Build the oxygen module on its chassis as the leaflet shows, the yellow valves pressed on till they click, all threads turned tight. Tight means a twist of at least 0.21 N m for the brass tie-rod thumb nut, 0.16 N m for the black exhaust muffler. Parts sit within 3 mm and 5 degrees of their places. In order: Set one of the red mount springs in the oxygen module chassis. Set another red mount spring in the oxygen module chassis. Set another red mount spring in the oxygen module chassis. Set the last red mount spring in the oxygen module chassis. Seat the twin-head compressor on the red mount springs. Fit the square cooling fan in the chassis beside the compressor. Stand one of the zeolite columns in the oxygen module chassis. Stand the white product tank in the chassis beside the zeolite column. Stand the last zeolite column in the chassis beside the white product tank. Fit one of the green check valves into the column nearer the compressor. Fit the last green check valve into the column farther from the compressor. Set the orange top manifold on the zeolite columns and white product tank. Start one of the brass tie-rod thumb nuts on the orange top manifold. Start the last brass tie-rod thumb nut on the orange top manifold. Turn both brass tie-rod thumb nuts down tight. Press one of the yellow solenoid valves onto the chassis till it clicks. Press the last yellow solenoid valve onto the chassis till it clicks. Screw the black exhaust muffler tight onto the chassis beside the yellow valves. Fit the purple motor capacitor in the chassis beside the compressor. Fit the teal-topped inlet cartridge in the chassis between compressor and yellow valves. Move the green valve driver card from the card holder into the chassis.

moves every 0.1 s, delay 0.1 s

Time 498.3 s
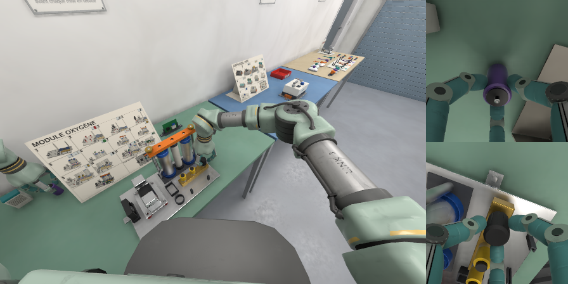C546 R488637360493600504570508429029t500478647i520511647m480511647e553554327 L324644328500600500504500600026t500521646i518490647m481489646e361556273

R502499498501483500500t500507497i492496496m509496496
R502499498498524501500t500512494i485492492m516493492
R502499499496552502500t500515492i482490490m518491490 L502497498
R502498499496560503500t500513494i484492492m515491492
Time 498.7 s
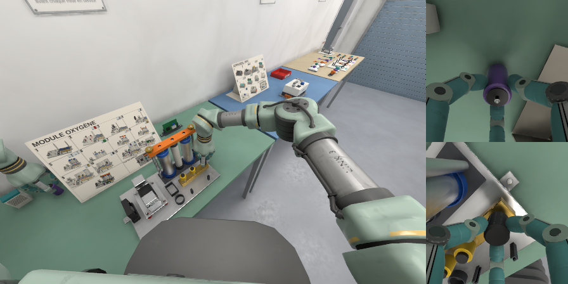C546 R488637360493600504576508436024t500480646i518509646m482510646e553555327 L325644328500600500504500600026t500521646i518490647m481489646e361556272

R502498498496562503500t500511495i486494493m513492493
R502498498496562503500t500512495i485493493m515491492
R501498498495562503500t500509496i489495495m511493494 Lt501489495i486510492
R501498498495561503500t500510496i488494495m513493494
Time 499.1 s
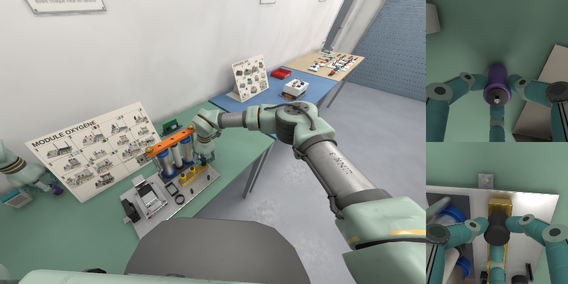C546 R488637360493600505507505400024t500480646i518510645m482510646e554558327 L325644327500600500504500600026t500521646i518490647m481489646e361556272

R501498498495561503500t500509496i489494495m512493494
R501498498495562503500
R501498498495562503500
R501498498496562503500
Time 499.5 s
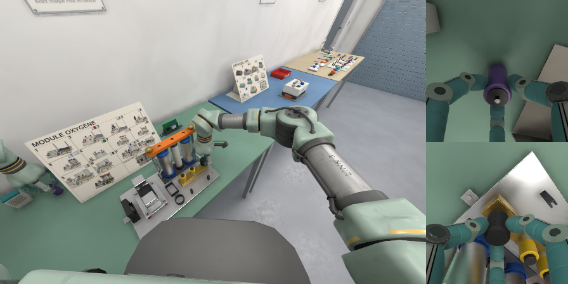C546 R488637360493600504434498425024t500481646i518510646m482511646e555561327 L324644327500600500504500600026t500522646i518490647m481490646e361556272

R501498498496561503500
R501498499496561503500t500506498i491496496m509494495
R501498499495561503500t500502500i497498499m503498499
R500498499496558503500t500499500i501500500m499500500
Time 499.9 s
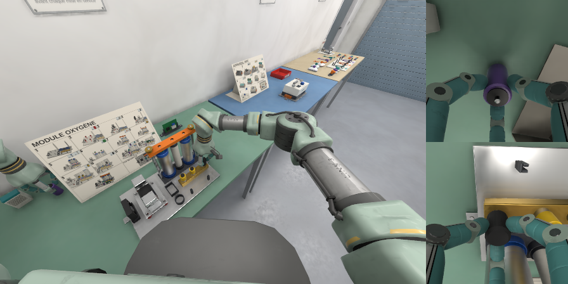C546 R488637360493600504400493495025t500481646i518510646m482511647e556565326 L324644327500600500504500600026t500522646i518490647m481490646e361556272

R500499499497540502500t500498500i501501500m498501500
Rt500497500i502502500m497501500
R501499499t500496500i502503500m496502500
Rt500494500i503503500m496502500
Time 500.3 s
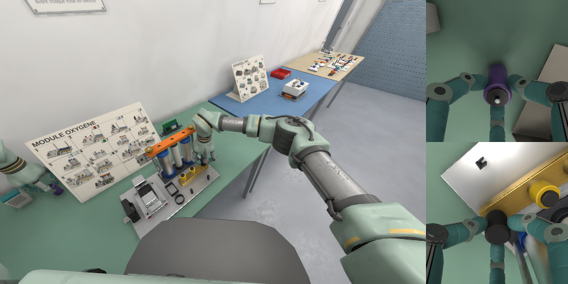C546 R488637360493600504408492539031t500478646i521511647m480512647e555567326 L324644328500600500504500600026t500522646i518490647m481490646e361556273

hold
R501499498501497500500
R501499498502478500500
R502498498503457499500t500500501
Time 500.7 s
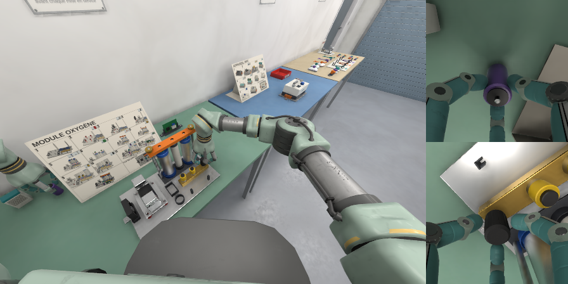C546 R488637360493600504407492536039t500472646i524514647m476514647e556567326 L324644328500600500504500600026t500522646i518490647m481490646e361556273

R502498499504443498500
R501498499505440497500
R501499499505439497500
R501498498505439497500
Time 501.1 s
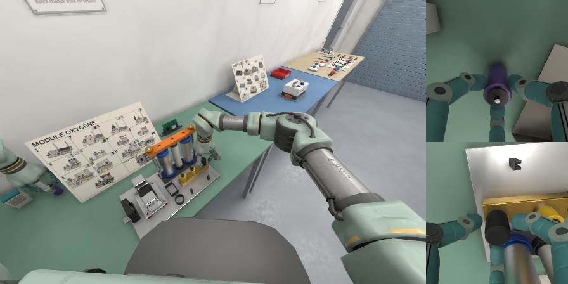C546 R488637360493600504406495466039t500472647i524514647m476514647e555562327 L324644328500600500504500600026t500522646i518490647m481490646e361556273

R501498499505438498500
R501498498504438498500
R501498499504438497500
R501498499505439497500
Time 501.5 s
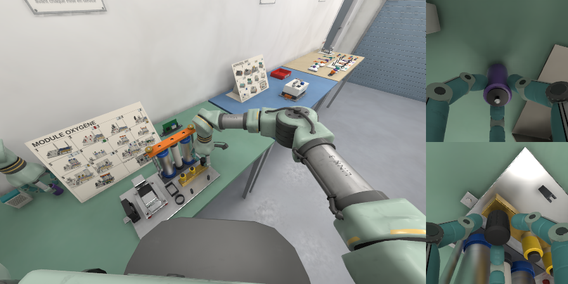C546 R488637360492600504459500409039t500472647i524514647m476514647e554558327 L324644328500600500504500600026t500522646i518490647m481490646e361556273

R501498499505439498500
R501499498505439498500t500505500i496498500m504498500
R501499498505439498500t500506500m504497500
R502498498505439497500t500506500i496497500m504497500
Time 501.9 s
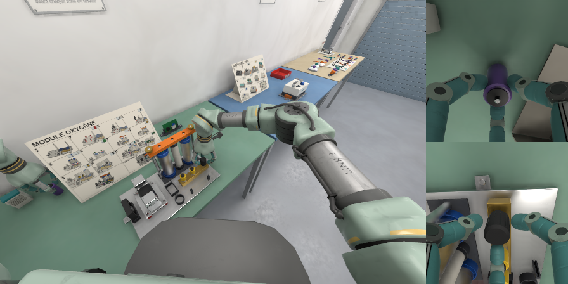C546 R488637360492600504536507407035t500475647i522513647m478513647e554555327 L324644328500600500504500600026t500522646i518490647m481490646e361556273

R501498499505438497500t500505500i496497500m505497500
R501498498504445497500t500502500i498499500m502499500
R501499498501482499500t500507497i493497497m507496497
R502499499498524501500t500512494i487493493m514493493
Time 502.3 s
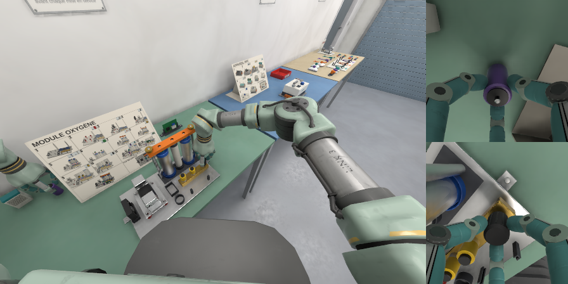C546 R488636360493600504589508455027t500479647i519511647m481510647e552553327 L324644328500600500504500600026t500522646i518490647m481490646e361556273

R502499499496553503500
R502498499496561503500t500510495
R502498498496562503500t500511495i487492493m514492492
R502498498496561503500t500510496i489494495m512493494
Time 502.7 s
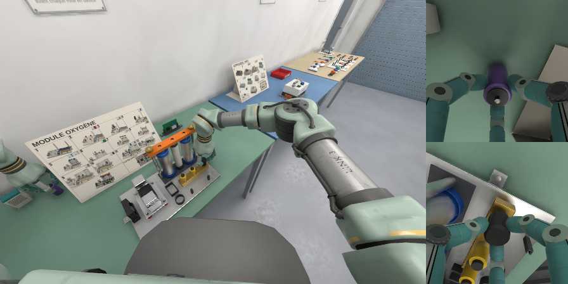C546 R488637360493600504545507411024t500480646i518510646m482510646e554555327 L325644327500600500504500600026t500522646i518490647m481490646e361556272

R501498498495561503500
R501498498495562503500e500512499
R501498498495562503500
R501498498495562503500
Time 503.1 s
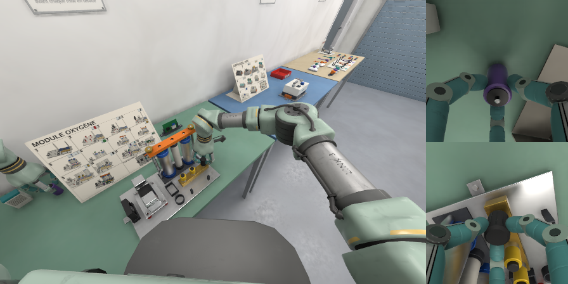C546 R488637360493600504468502405024t500480646i518510646m482511647e555559327 L324644327500600500504500600026t500522646i518490647m481490646e361556272

R501498498495561503500t500509496m513493493
R501498498496561503500
R501498498496561503500
R501498498496562503500t500506498i491495496m510494495
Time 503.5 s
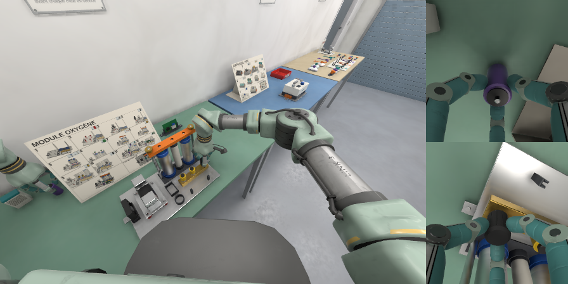C546 R488637360493600504410496456024t500481646i518510646m482511647e555563327 L324644327500600500504500600026t500522646i518490647m481490646e360556272

R500498498495562503500t500502499i497498498m503498498
R500498498495558503500t500499500i500501500m499499500
R500498498497539502500t500498500i500503500m496499500
R501499499499519501500t500498500i502504500m495499500
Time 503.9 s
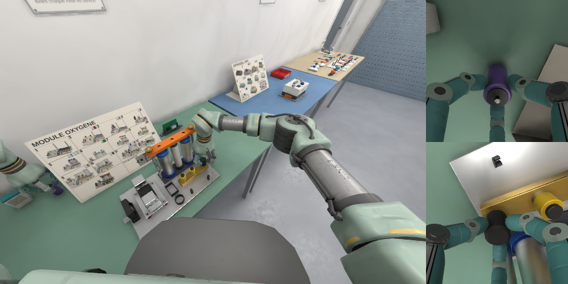C546 R488637359493600504405492531027t500479646i520509646m482513647e555566326 L324644327500600500504500600026t500522646i518490647m481490646e360556272

Rt500497500i503503500m496501500
Rt500494500i503502500m496502500
Rt500495500i503502500
R502498499501496500500
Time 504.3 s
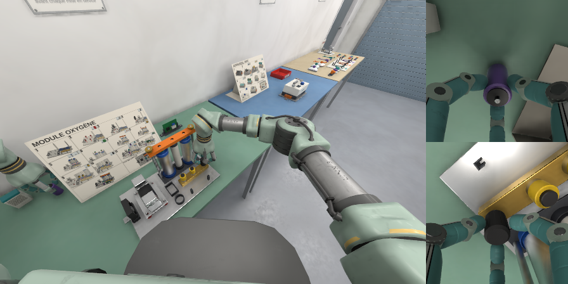C546 R488637360493600504408492539036t500474646i523513646m477514647e556567326 L324644328500600500504500600026t500522646i518490647m481490646e361556273

R502498499502475499500m499500500
R502498499504452498500
R501498498505437498500
R501498498505433498500
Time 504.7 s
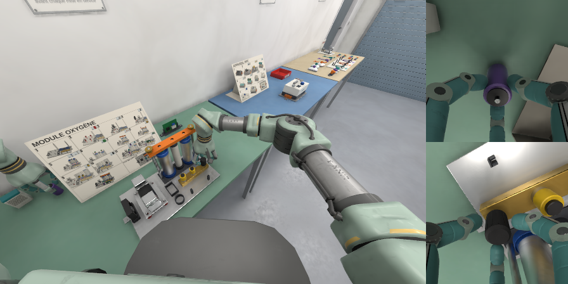C546 R488637360493600505400493501040t500472646i524514646m476514647e556564327 L324644328500600500504500600026t500522646i518490647m481490646e361556273

R501499498505432497500
R501498499505431497500
R501499499505431497500
R501498499505432497500
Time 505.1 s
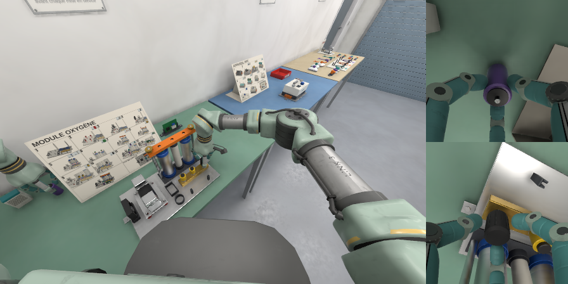C546 R488637360493600504436498423040t500472646i524514646m476514647e555559327 L324644328500600500504500600026t500522646i518490647m481490646e361556273

R501498499505432497500
R501498499506432497500t500504500i497499500m504498500
R501498499506432498500i492495500
R501499498505432498500t500504500m504497500
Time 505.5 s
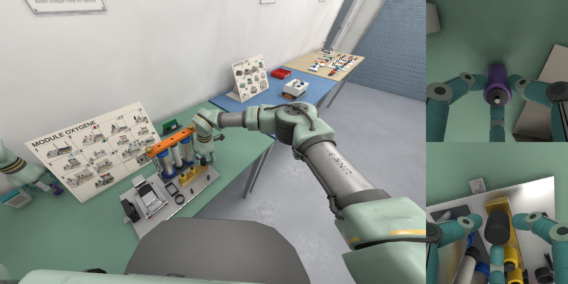C546 R488637360493600504518506402036t500474646i523513646m478513647e554556327 L324644328500600500504500600026t500522646i518490647m481490646e361556273

R502498498505432497500t500504500i496498500m504497500
R501498498505439497500t500504500i501500500m504497500
R501499499502476499500t500502500i500499500m502499500
R501499499499518501500t500505498i492495497m508497497
